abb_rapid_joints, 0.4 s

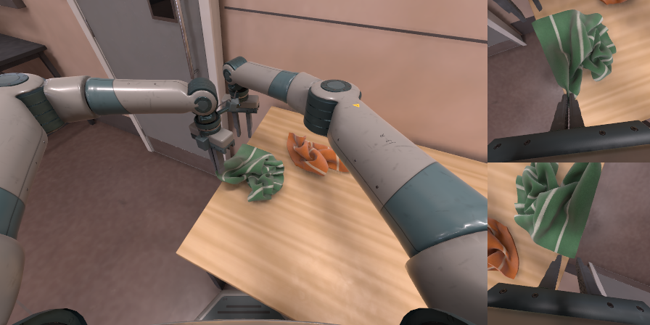R joints 84 -2 -94 42 86 -89 -121, 751 -3 878, -4 -10 -99, 25 96 -11, 36. L joints 88 29 -96 109 90 -81 43, 539 81 914, -6 -7 -100, -59 -80 9, 4. Torso joints 714. Base. Head 0 50. Camera 134 1 1434, 64 0 -77, 0 -100 0
T_ROB_R: MoveAbsJ [83.9,-2.4,-93.9,41.9,85.8,-88.5,-120.8], vmax, fine, tool0;
T_ROB_R: g_MoveTo 35.7;
T_ROB_L: MoveAbsJ [88.1,29.5,-96.0,109.2,89.9,-80.6,42.9], vmax, fine, tool0;
T_ROB_L: g_MoveTo 4.2;
Set_torso [713.5];
Set_base [0.0,0.0,0.0];
Set_head [-0.1,50.1];

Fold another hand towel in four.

T_ROB_R: MoveAbsJ [80.4,-9.4,-95.0,27.8,83.9,-87.9,-118.8], vmax, fine, tool0;
T_ROB_L: MoveAbsJ [88.1,29.5,-96.0,109.2,89.9,-80.6,43.0], vmax, fine, tool0;
T_ROB_L: g_MoveTo 2.9;
Set_base [-0.1,-0.1,0.0];
